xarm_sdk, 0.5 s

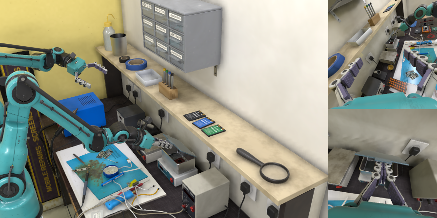R 668 -202 177, 84 1 -54, 1 -100 0, 0. L 518 202 374, 54 -76 -36, -84 -50 -19, 116. Camera 98 -1288 1035, 40 78 -48, 88 -48 -4
right.set_servo_cartesian([668.0, -201.7, 177.1, 180.0, -57.4, 0.6])
right.set_gripper_position(0)
left.set_servo_cartesian([517.9, 202.2, 373.5, -151.8, -66.1, -85.3])
left.set_gripper_position(850)

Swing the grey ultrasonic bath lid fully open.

right.set_servo_cartesian([752.2, -201.0, 191.4, 179.8, -60.0, 0.8])
left.set_servo_cartesian([518.6, 202.2, 373.2, -151.8, -66.1, -85.3])
